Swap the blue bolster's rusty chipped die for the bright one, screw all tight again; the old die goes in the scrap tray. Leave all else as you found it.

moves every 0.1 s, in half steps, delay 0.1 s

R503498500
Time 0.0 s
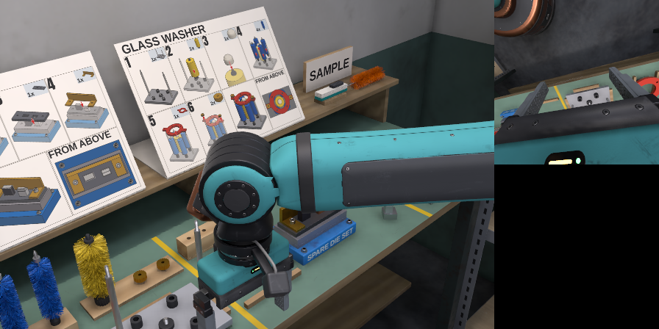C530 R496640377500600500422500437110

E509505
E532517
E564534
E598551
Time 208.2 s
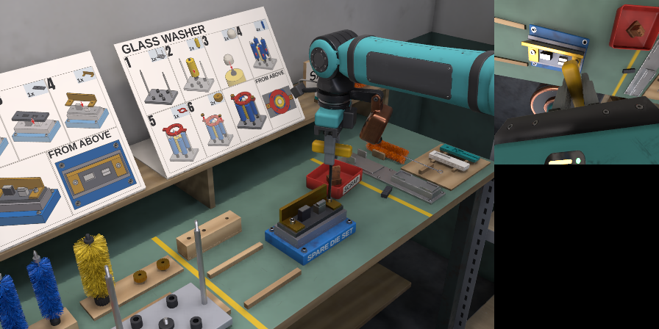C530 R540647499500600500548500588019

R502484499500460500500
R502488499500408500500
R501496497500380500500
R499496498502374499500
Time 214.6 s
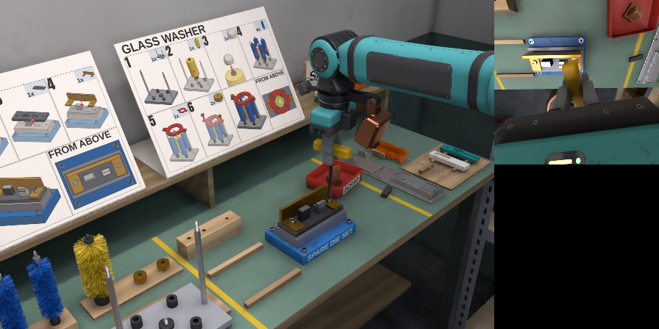C530 R540647500500600500560500580019

R503482498500454500500
R503484498500418500500
R499496498500394500500
R499500498502386499500
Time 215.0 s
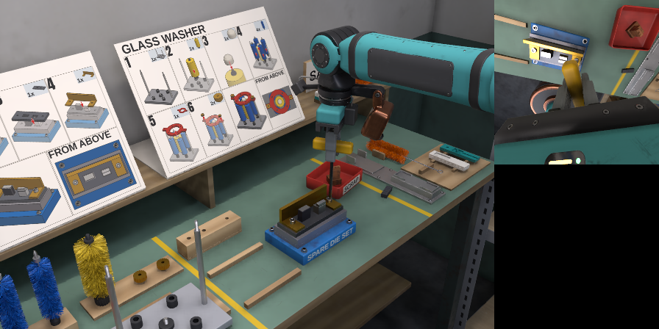C530 R541645499500600500529500596019

R500498498502386500500
R502496498502386500500
R500496498500386500500
R501498498500386500500
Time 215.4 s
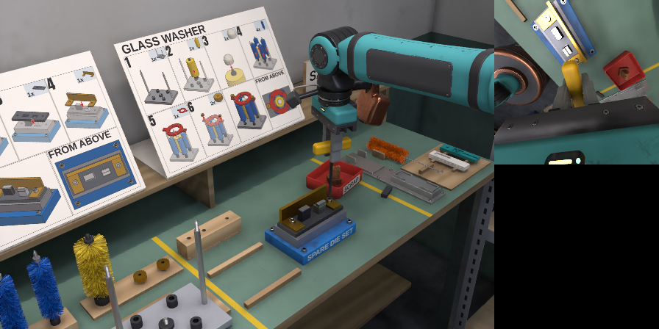C530 R540646499500600500457500590019

R501498498500386500500
R501500498502386501500
R502500499501386502500
R501500497500394500500
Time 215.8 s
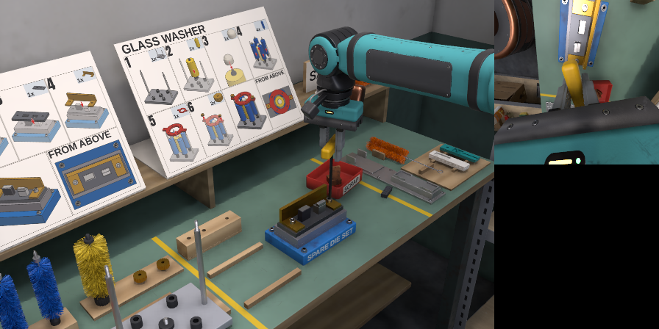C530 R540646499500600500407500538019

R501504498500432500500
R500508498500474500500
R502508498
hold
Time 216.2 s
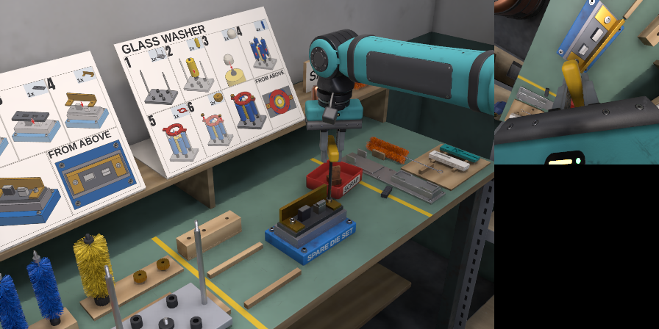C530 R540647499500600500400500500019

hold
R502500498500538500500
R502500498500576500500
R502500498500602500500
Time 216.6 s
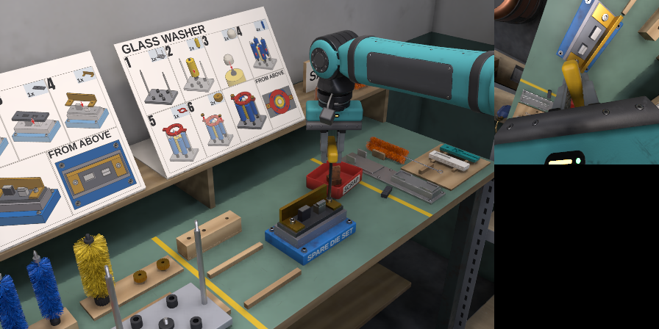C530 R540647499499600501401499513019

R502500498498608498500
R501500497497608499500
R502500499499602498500
R502500499500570500500
